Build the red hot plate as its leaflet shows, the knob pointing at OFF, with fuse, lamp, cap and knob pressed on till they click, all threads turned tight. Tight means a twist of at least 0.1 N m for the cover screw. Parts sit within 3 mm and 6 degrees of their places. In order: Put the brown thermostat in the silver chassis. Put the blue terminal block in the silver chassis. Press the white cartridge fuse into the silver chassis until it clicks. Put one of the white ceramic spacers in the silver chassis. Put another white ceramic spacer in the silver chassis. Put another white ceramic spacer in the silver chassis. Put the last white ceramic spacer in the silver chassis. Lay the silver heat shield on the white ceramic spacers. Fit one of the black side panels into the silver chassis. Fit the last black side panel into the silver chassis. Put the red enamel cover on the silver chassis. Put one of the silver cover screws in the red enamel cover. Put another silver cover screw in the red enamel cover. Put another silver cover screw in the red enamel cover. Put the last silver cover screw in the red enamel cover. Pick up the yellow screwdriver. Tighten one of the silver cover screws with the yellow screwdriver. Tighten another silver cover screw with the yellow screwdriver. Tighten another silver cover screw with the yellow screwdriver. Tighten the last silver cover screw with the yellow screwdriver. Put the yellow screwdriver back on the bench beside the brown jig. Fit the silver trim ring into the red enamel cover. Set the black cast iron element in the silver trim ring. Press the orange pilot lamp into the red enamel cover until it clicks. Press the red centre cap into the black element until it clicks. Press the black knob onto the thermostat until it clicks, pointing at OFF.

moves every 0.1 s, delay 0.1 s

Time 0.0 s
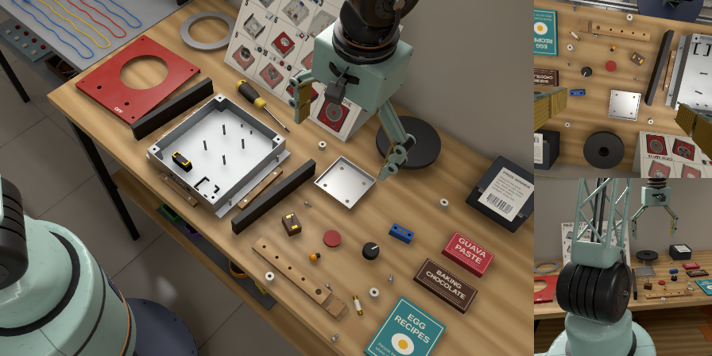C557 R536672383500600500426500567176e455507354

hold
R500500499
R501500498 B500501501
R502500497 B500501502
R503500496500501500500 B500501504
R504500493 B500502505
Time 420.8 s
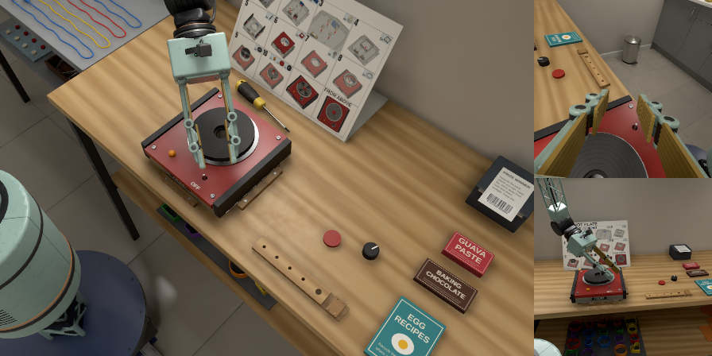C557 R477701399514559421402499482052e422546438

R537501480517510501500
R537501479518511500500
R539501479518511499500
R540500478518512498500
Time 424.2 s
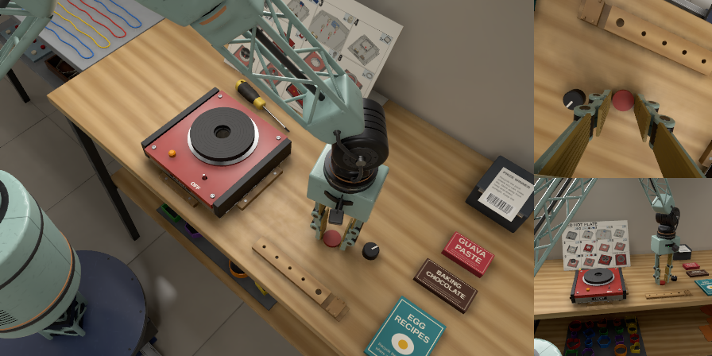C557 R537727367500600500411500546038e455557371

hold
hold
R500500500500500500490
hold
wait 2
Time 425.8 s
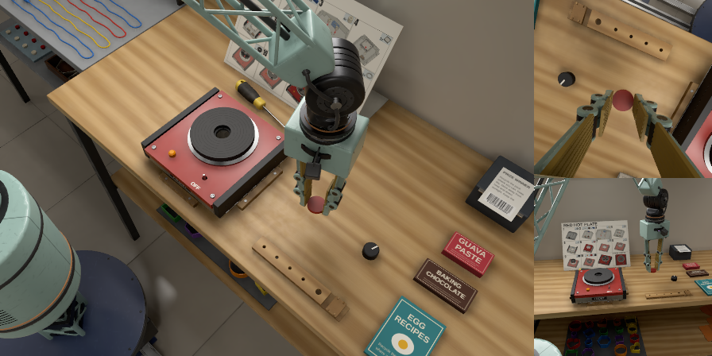C557 R525706379502600499411502546037e436542378

R454491544
R454492544
R454491544
R455491544
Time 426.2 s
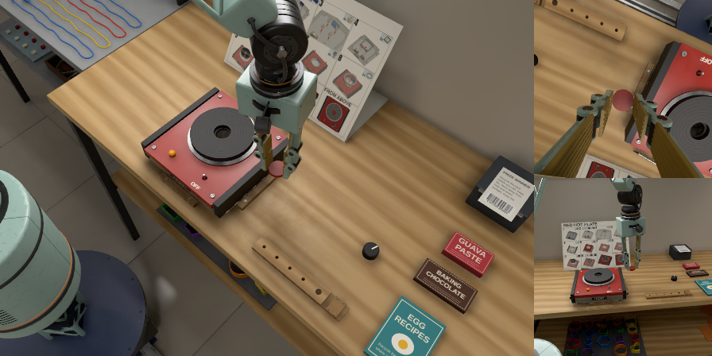C557 R508702396502600499411503546037e422533388

R454491544
R455494543
R460501538
R468509531
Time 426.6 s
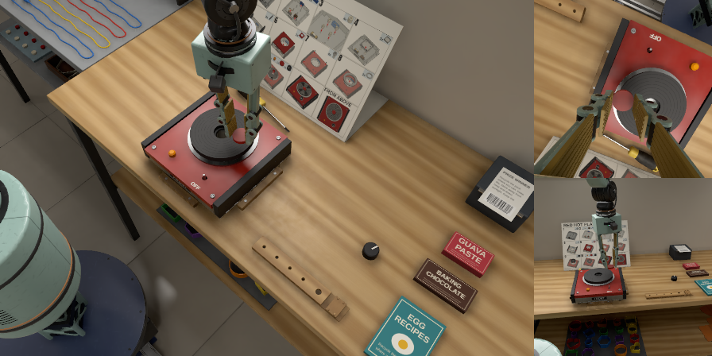C557 R485698418502600498411503546037e407526396

R481517518
R493520506
R499515500
R500505500501501501500
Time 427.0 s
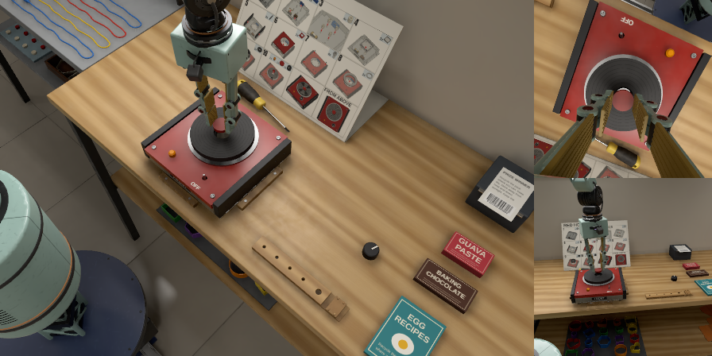C557 R476704426501600499411501546037e407527401

hold
hold
R500503500
R500506500
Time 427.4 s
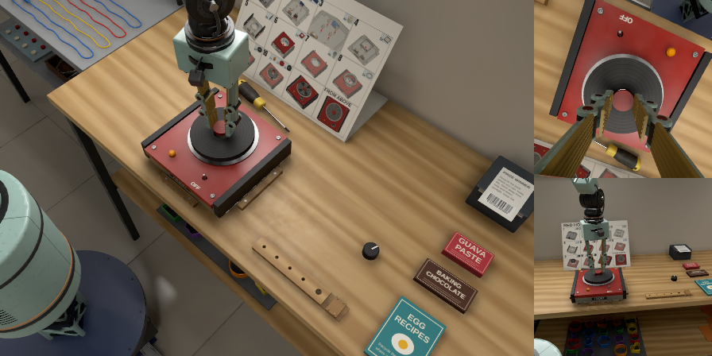C557 R476705426500600500412500547037e408527401

R500508500
R500507500
R500504500
hold
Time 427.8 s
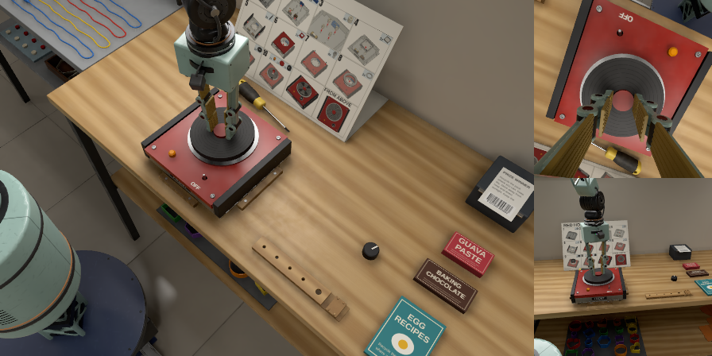C557 R476708426500600500412500547037e411529402

hold
hold
R500500500500500500510
R500500500500500500509
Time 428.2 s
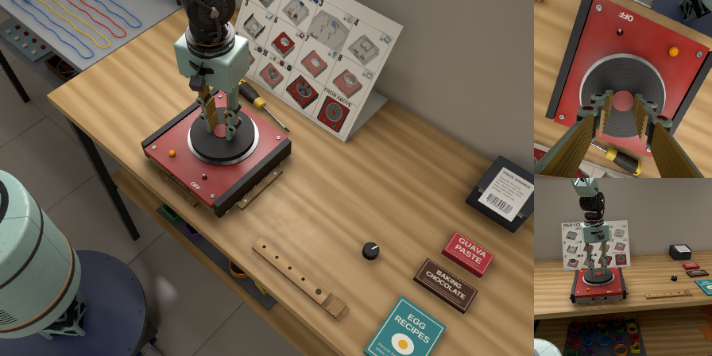C557 R476708426500600500412500547037e411529402

hold
hold
hold
R500498500
R500496500
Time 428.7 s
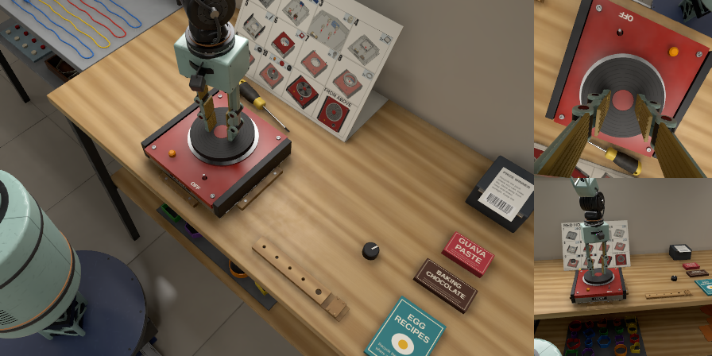C557 R476708426500600500412500547046e411529402

R500496500
hold
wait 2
R500500500500500500460
R500500500500500500460
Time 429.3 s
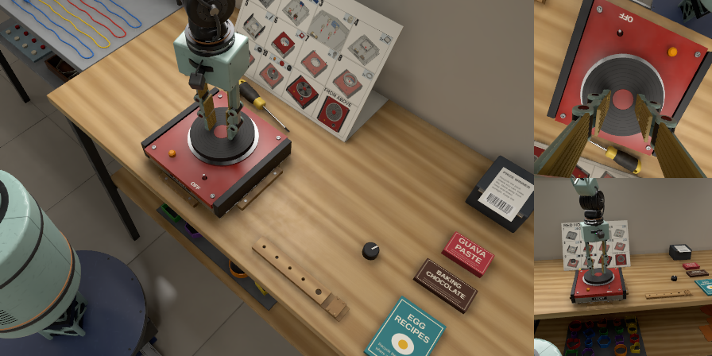C557 R476707426500600500412500547046e410528402

R500500500500500500460
R500500500500500500462
hold
hold
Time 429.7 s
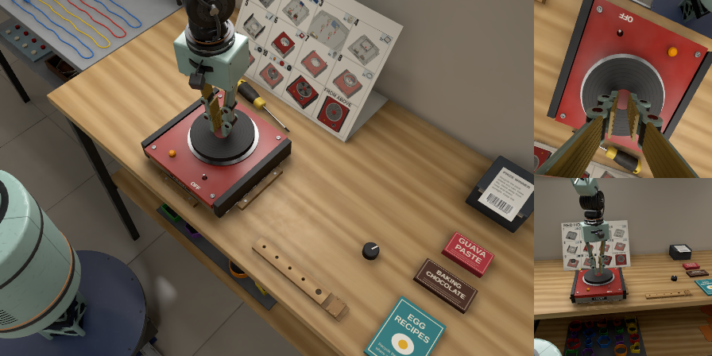C557 R476707426500600500412500547010e410528402

hold
hold
R500502500
R500506501
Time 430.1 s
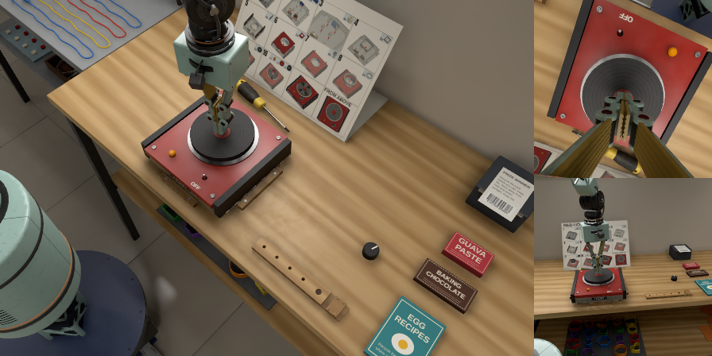C557 R476707426500600500412500547000e410528402

R501508501
R500506500
R500504499
R500505500
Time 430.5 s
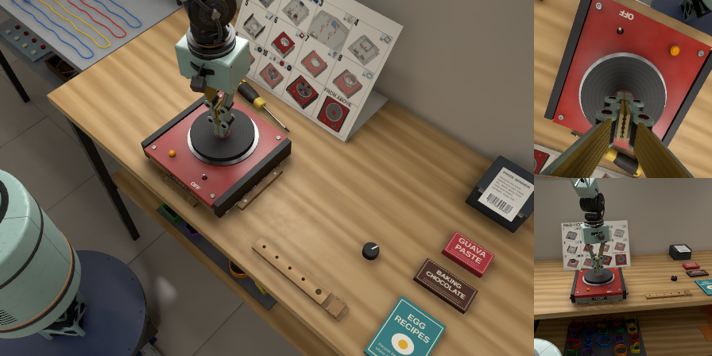C557 R477709426500600500412500547000e412529403

R500506500
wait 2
R500499500
R500493500
R500488500
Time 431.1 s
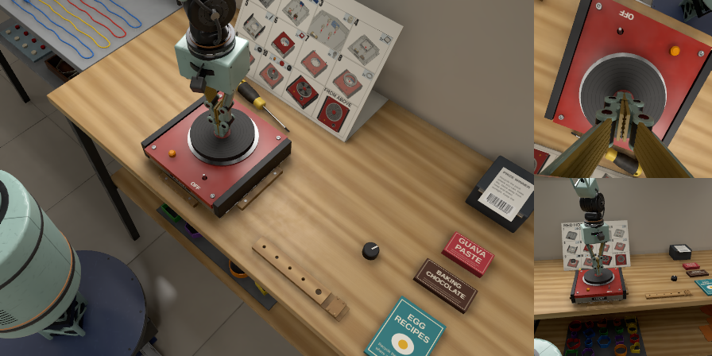C557 R476709426500600500412500547000e411529403

R500488500
R500493500
hold
hold
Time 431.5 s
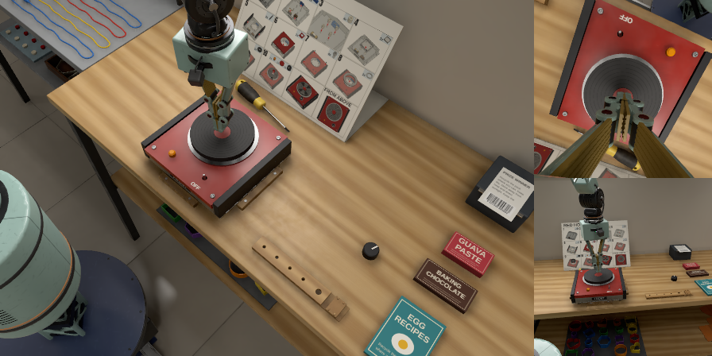C557 R476705426500600500412500547000e408527401

hold
R507494494500500500540
R516489487500500500540
R530491475500501500540
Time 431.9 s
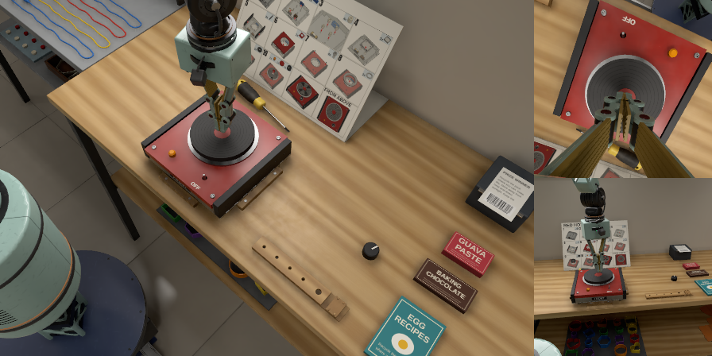C557 R478703425500600500412500547005e408527401

R543498466500502500535
R550501460500503500500
R551501458
R551500458498502499500
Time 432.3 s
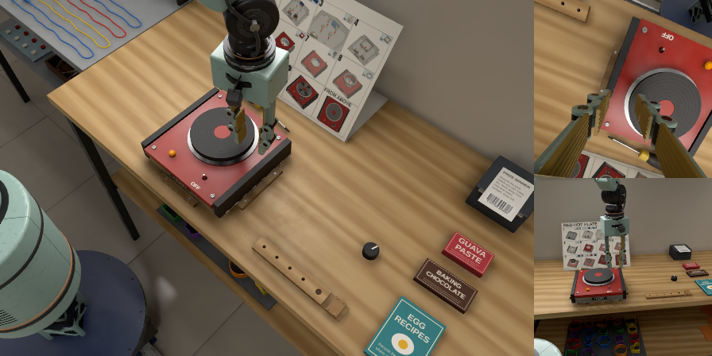C557 R494702412499600501413499549047e417530393

R552501458498503498500
R551501458
R551501457498502498500
R551501459498503498500
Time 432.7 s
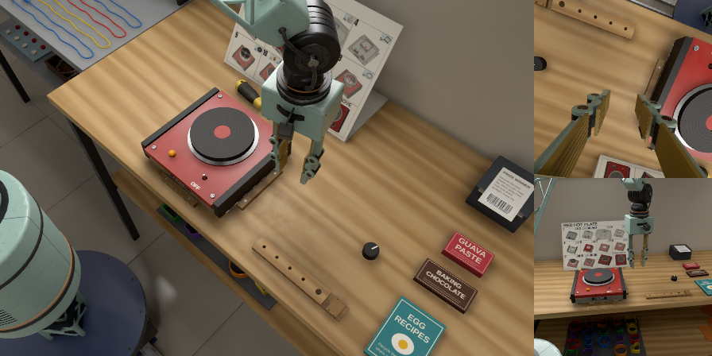C557 R519702391498600501415498552047e430538385

R551501459
R551501458499502498500
R551502459499503498500
R548508461
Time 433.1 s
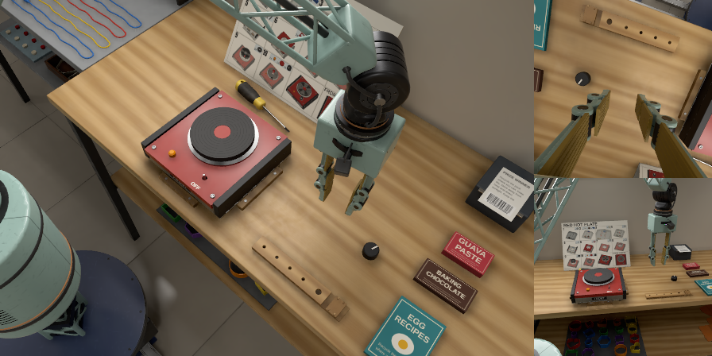C557 R538702375498600501416498554047e444548375

R542517466498502497500
R529529477
R516536488
R507533496
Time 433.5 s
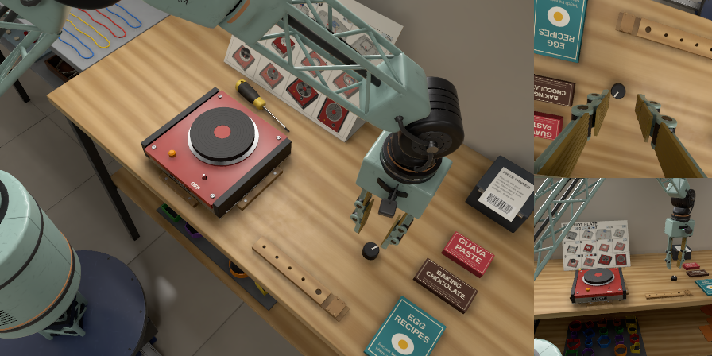C557 R555709360498600501418497557047e458561367

R502525499
R499514501
hold
hold
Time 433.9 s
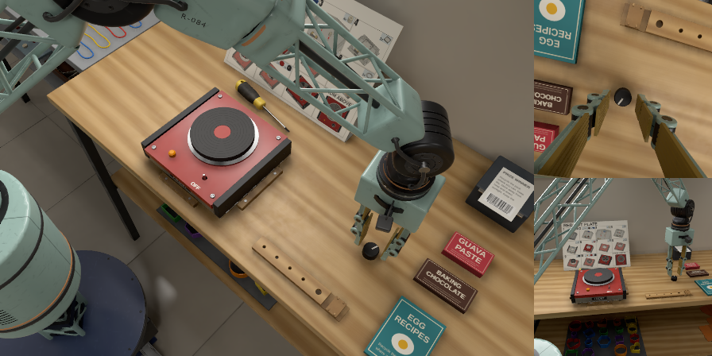C557 R557720359499600500418500557047e462566367

hold
R501509500
R501516500
R501518500
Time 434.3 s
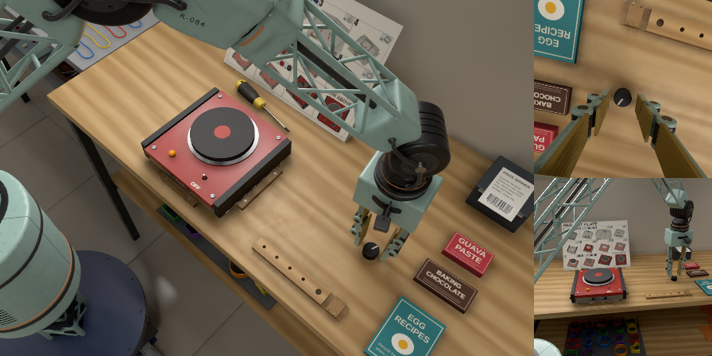C557 R557722359500600500418500557047e462566367

R500511500
R499506500
hold
hold
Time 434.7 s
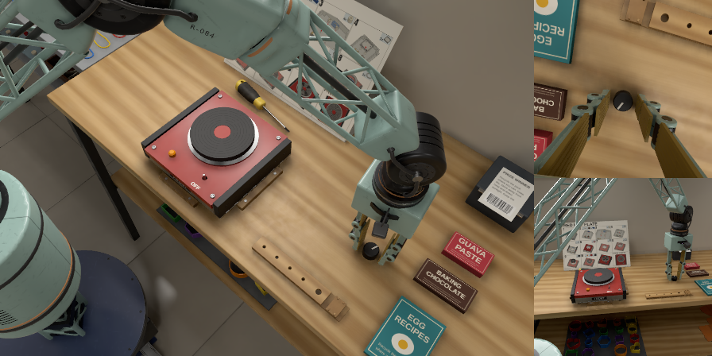C557 R557727359500600500418500557047e465568367

hold
R500500500500500500478
hold
hold
hold
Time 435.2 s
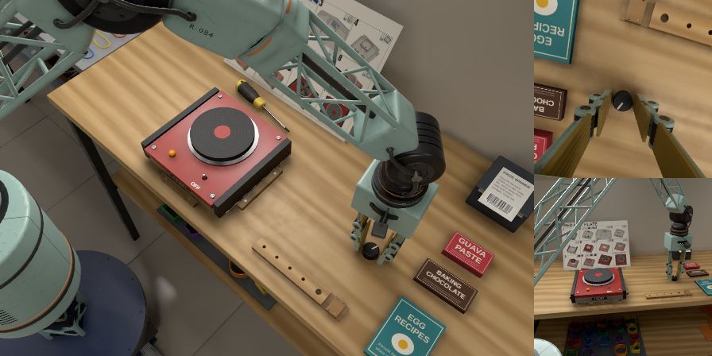C557 R557727359500600500418500557035e465568367

hold
hold
hold
R500500500500500500490
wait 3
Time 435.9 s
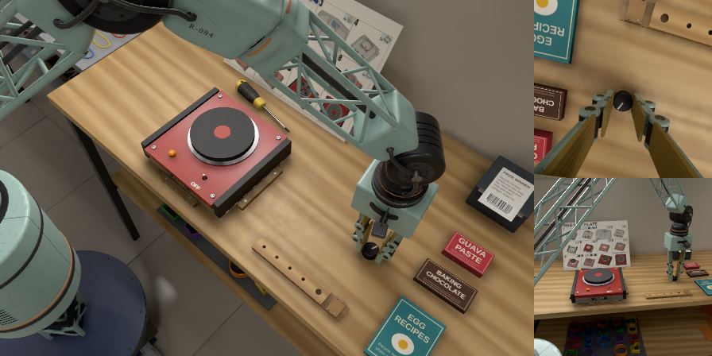C557 R557727359500600500418500557032e465568367

hold
R500487500500501500500
R498474501500503500500
R486463506500512500500
R474463511500523500500
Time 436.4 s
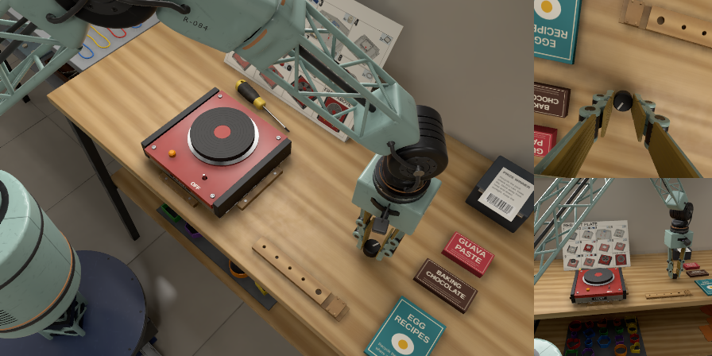C557 R556721359501600500419501559032e462565367

R463473515500531501500
R458488517501535502500
R457496518501537502500
R457495518501538502500
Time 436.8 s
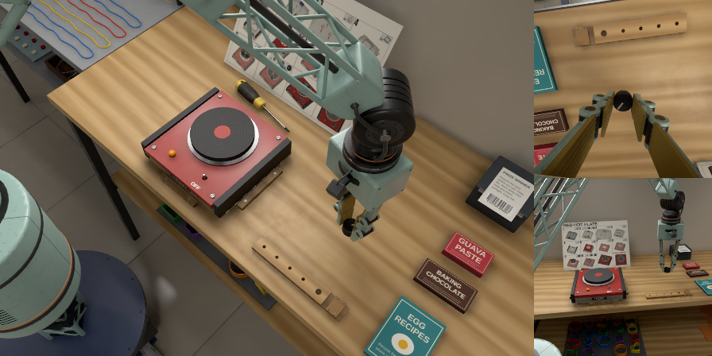C557 R542710365502600499452502588032e448551371

R457495519501538503500
R457495518501537503500
R457495518501537502500
R458495517501536502500
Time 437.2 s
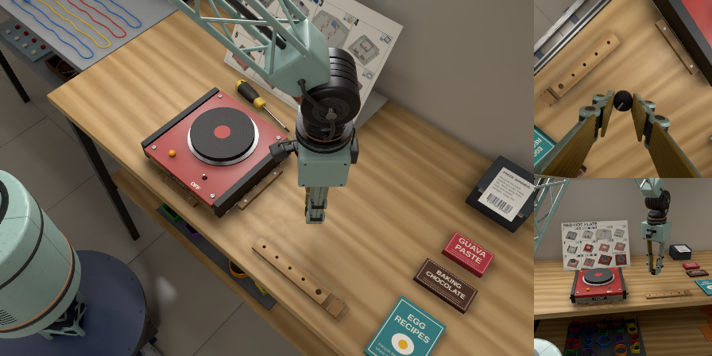C557 R523708374502600499508500600032e436542375

R459496517501536502500
R458495517501536503500
R458495518501535502500
R459496517501535502500
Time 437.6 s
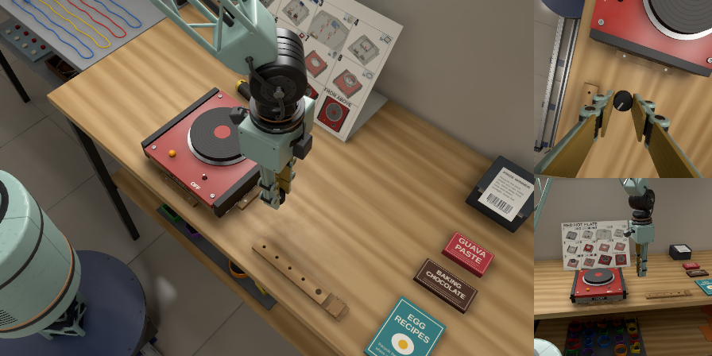C557 R507706381502600499554499584032e424534379

R459495517501536502500
R459495517501536503500
R459495518501535502500
R459496518501536502500
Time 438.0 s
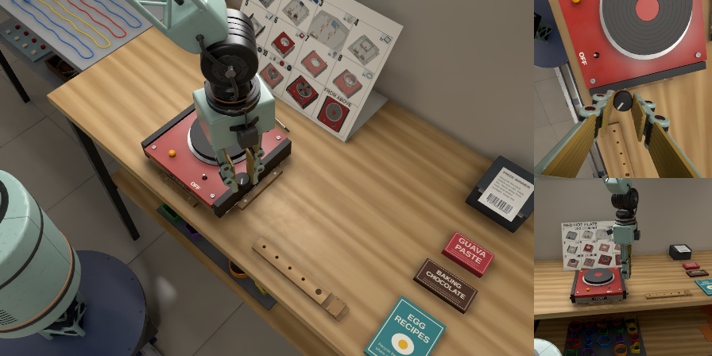C557 R487704389501600499593499537032e412527383

R459498517501536502500
R464503515501532502500
R478512509501519502500
R492516503501507502500
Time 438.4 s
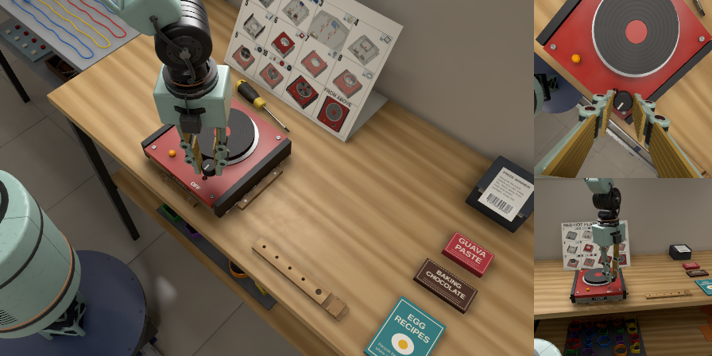C557 R470703397501600499599499485032e401522387

R499511501
hold
hold
hold
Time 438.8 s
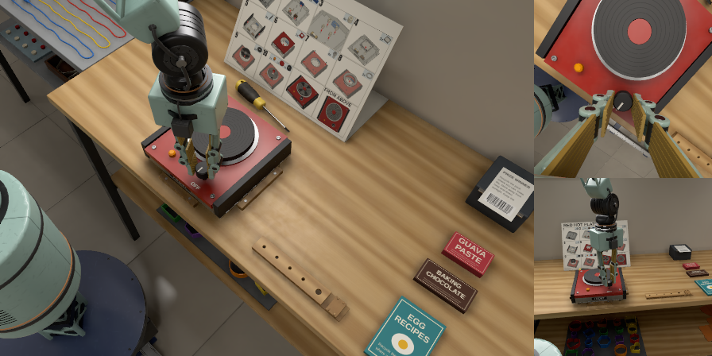C557 R467707398499600500598501478032e404524387

R500504499
R500507499
R500508500
R500507500
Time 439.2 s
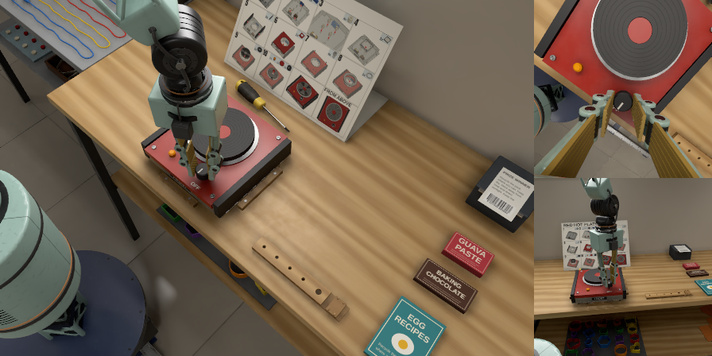C557 R468709398500600500598500478032e406525387

R500507500
R500507500
R500505500
hold
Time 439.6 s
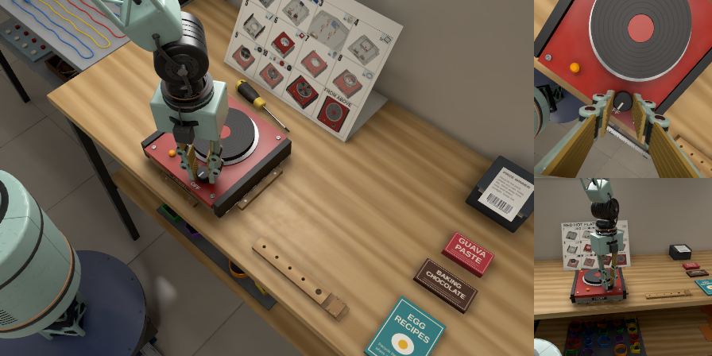C557 R467712398499600500598501479032e409526388

hold
hold
R500502500500500500510
R500501500500500500509
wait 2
